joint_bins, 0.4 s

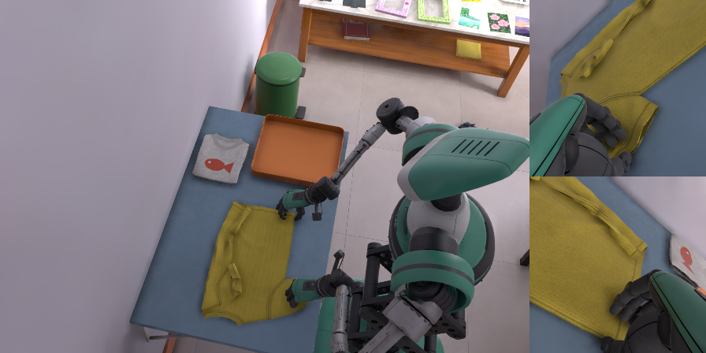R joints 40 58 -77 116 10 -57 78, 416 -179 15, 2 1 -100, 100 1 2, 27, tips 15 25 125, 21 67 125, 4 67 125, -13 66 122, -27 68 109. L joints 55 50 -105 126 1 -76 100, 326 107 15, 2 0 -100, -100 -1 -2, 14, tips 16 -34 123, 21 -63 125, 4 -64 124, -12 -60 122, -27 -62 109. Torso joints 304. Base. Camera 347 862 1705, 9 -57 -81, -98 -21 4

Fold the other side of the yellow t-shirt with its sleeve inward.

129 127 128 127 129 129 127 37 128 130 128 128 127 128 128 125 128 128 126 128 128 125 128 128 128 128 128 128 128 128 0 128 121 125 128 133 126 128 132 127 128 130 128 128 130 128 128 128 128 128
